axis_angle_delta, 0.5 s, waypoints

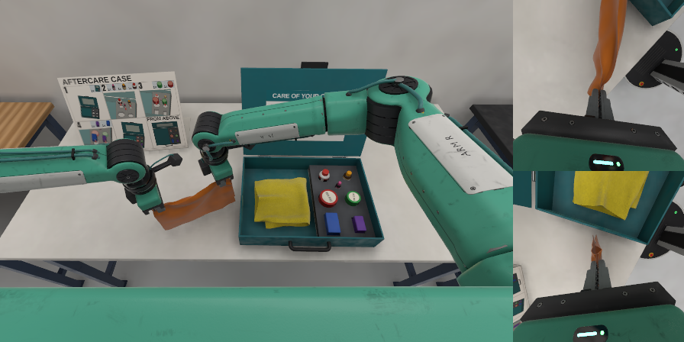R 519 105 183, 1 0 -100, -90 -44 -1, 3. L 435 268 184, 1 0 -100, -90 -44 -1, 3. Base. Head 0 54. Camera 129 2 787, 58 0 -82, 0 -100 0

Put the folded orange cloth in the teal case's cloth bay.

right position: 7.9 0.3 0.3; rotation: -0.02 0.00 1.00 34.8; gripper: 0.1
left position: 0.1 -7.0 0.2; rotation: -0.01 0.00 1.00 34.5; gripper: 0.0
